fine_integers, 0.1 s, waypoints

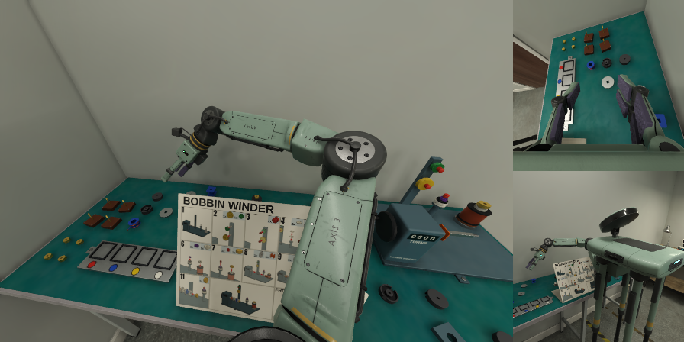R 669 359 206, -16 68 -72, 96 -5 -27, 62. Base. Camera 243 12 553, 80 11 -58, 14 -99 0
66889,35903,20551,-18334,-15718,-4461,6212,0,0,0

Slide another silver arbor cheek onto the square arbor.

66332,39864,13551,-21106,-16927,-1581,6213,-63,-20,1
